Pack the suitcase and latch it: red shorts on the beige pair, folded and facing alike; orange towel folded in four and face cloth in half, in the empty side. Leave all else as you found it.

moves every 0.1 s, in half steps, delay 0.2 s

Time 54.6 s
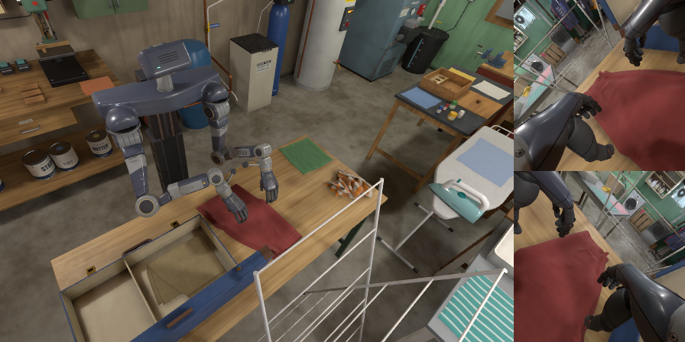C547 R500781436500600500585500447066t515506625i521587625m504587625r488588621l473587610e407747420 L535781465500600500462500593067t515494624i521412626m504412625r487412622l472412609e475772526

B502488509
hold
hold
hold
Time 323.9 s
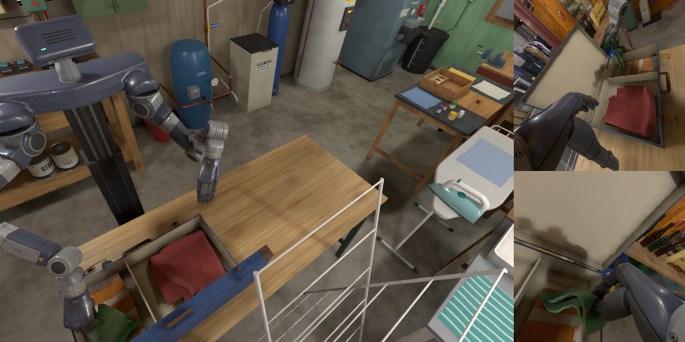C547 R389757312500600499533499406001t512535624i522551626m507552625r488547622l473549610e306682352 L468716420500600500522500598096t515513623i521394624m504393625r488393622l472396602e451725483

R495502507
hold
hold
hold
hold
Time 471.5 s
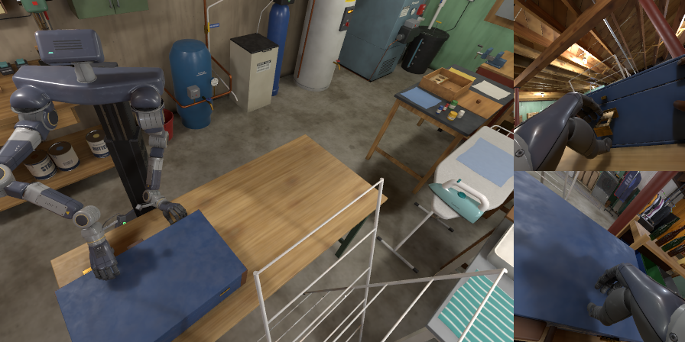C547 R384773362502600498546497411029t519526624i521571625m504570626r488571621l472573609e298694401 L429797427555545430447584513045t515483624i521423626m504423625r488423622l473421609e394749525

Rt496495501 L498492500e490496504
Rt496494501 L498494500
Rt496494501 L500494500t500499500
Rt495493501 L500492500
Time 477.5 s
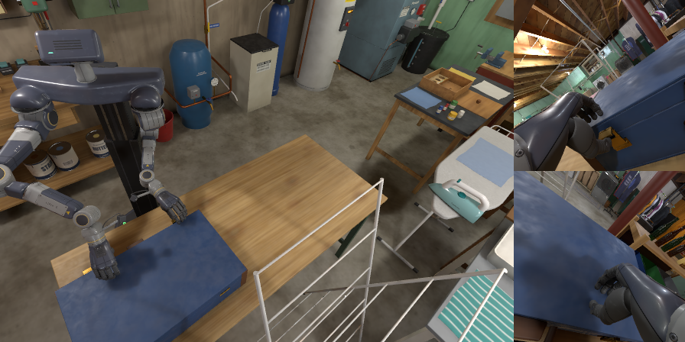C547 R384773362502600497546497411023t518532623i521570625m504570625r488571621l472573609e298695401 L431777421543581460441559555044t515483624i521424626m504423625r488423622l473421609e381740533

Rt497491502 L505498495508500509500t500496500
Rt497490502i500503500m501500500 L503498495507500507500t499496500
Rt497488502 L503496495507500507500
Rt497487502i500504500 L504498497508500509500
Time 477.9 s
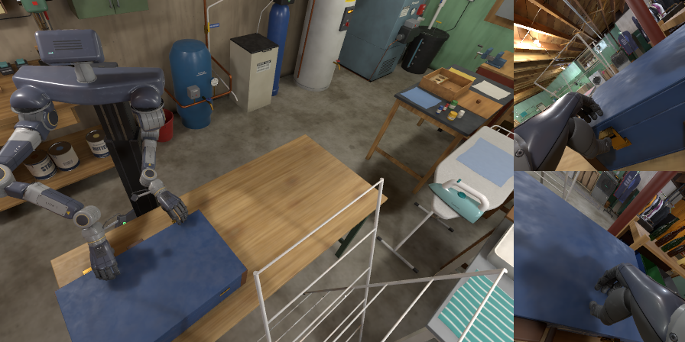C547 R384773362502600497546496411024t517530623i520568625m503571625r488571621l472573609e298695401 L432777420539585464437553558044t516482624i521424626m504423625r488423622l473421609e382742531

Rt496486502i500501500 L504498497507500507500
Rt496485503i500499500
Rt495484503 Lm500500501
Rt495483503 Lt500495499
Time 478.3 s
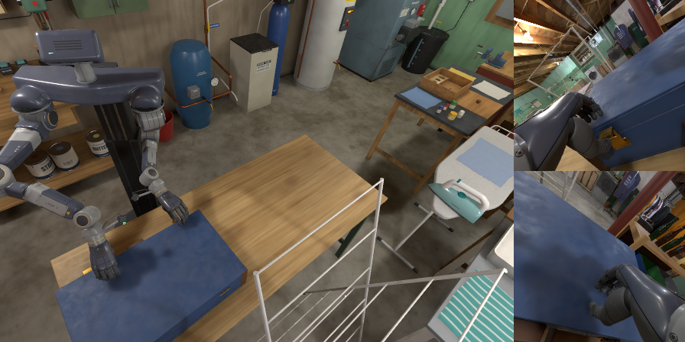C547 R385773362502600497546497411027t517529623i520572625m504571625r488571621l472573609e299695401 L433777420534589469435546560045t515483625i521424626m504423625r488423622l473421609e383744529

Rt495482502
hold
Rt494481501 L502500498t500495499
L502500498500500502500
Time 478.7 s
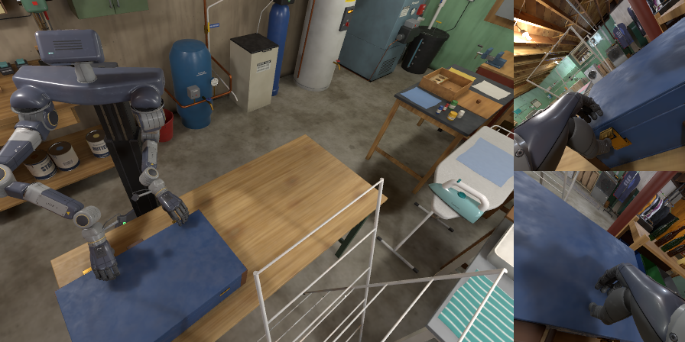C547 R385773362502600497546497411029t516527624i521570625m504571625r488571621l472573609e299694401 L433776419534589469435546560045t515484625i521424626m504423625r488423622l473421609e383744529

Rt495483501 L504500497
L503500495t500494499
L503500495502500502500t500493499
Rt498489500 L503500495t501492499m501501500
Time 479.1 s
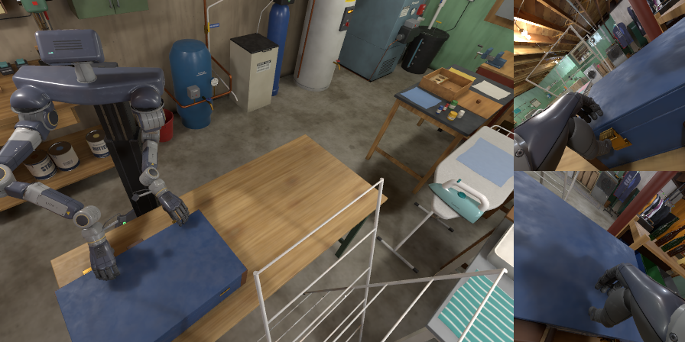C547 R385772362502600498546497411035t514521625i521570625m504571625r488571621l472573609e299694401 L433776419533589469435545561047t514485624i521424626m504423625r488423622l473421609e383744528

L503500495t501491499
Rt499493500 L503500495t501490499
Rt500495500 Lt501489499
Rt500498501 Lt501488499
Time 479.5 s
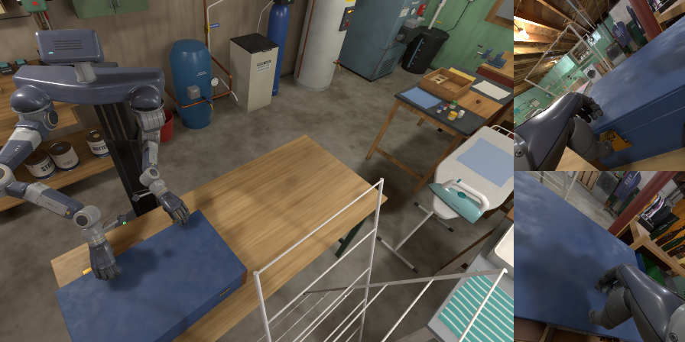C547 R384772362502600498546497411040t513516625i521570625m504571625r488571621l472573609e299694401 L433776419533590470434544561049t514487624i521424626m504423625r488423622l473421609e384745527

Rt501499501 Lt501487499
Rt501500501 Lt502486499
Rt501501501 Lm499500500
R496514501t501502500 L498500502t502485499
R496500501t502503500 L491498510
R496488501t502504500 L487496517498500498500t502485498
R498476500t501504500 L483496519m500502500
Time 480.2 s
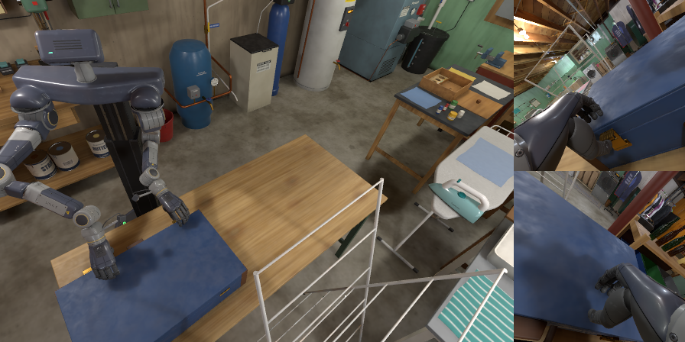C547 R384772362501600498546498411038t513518625i521570625m504571625r488571621l472573609e299694401 L433776419533590470434544561047t515485625i521424626m504422625r488423622l473421609e384745528

R499476504t500503500e498484498 L487496517t501492499
Lt500498500
Rt500501499 Lt499508501
Lt499511501
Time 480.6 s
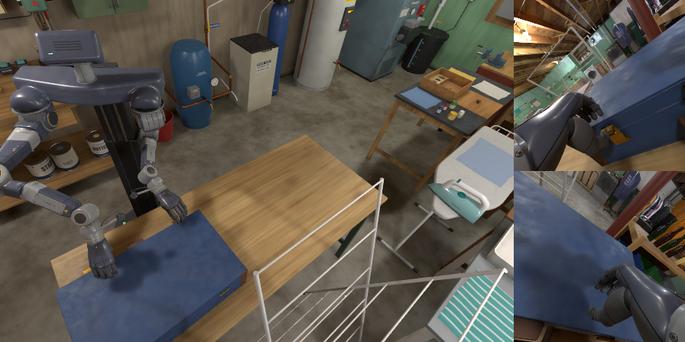C547 R384769362501600497546497411034t515522625i521570625m504571625r488571621l472573609e297692401 L431776422533589469435545561033t517472623i521424626m504424625r488423622l473421609e382741532

Lt499510501
hold
L499500504
L497500507
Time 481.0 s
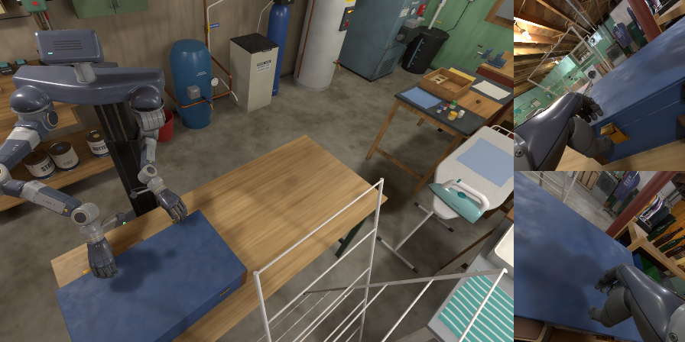C547 R384769362501600497546497411033t515523624i521570625m504571625r488571621l472573609e297692401 L430776422533589469435545561042t515481624i521424626m504424625r488423622l473421609e382741532

hold
hold
hold
R481490507493502497500t500493500i500507500m500506500r500507500l500507500 L494496513498500498500t500505500i500495500m500495500r500495500l500495500
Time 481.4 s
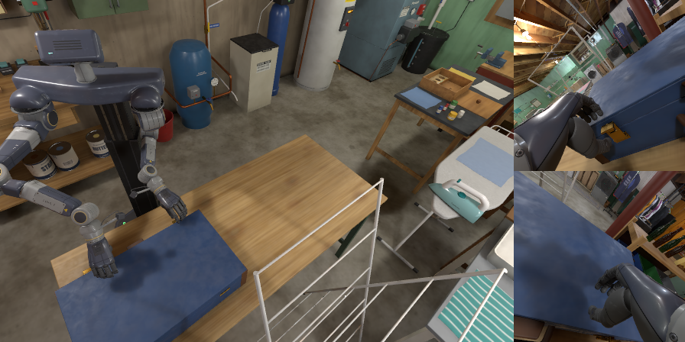C547 R384769362501600497546497411033t515523624i521570625m504571625r488571621l472573609e297692401 L430776423533589469435545561044t515483624i521424626m504424625r488423622l473421609e382740532

R464482512489504494500t500485500i500515500m500515500r500514500l500515500 L490490526497500496500t500514500i500486500m500486500r500487500l500487499
R454478516487504494500t500478500i500522500m500519501r500522500l501518499 L489486530497502496500t500521500i500479500m500479500r500481500l500481496
R454478518487504494500t500474500i500525500m500523501r500526500l500519496e450494506 L489486528495502497500t500525498i500476498m500475499r500477500l499481493
R456478516487504494500t500478499m500522500r500523500l500514495e449496509 L490488526495502497500m500482499r500485499l500488494
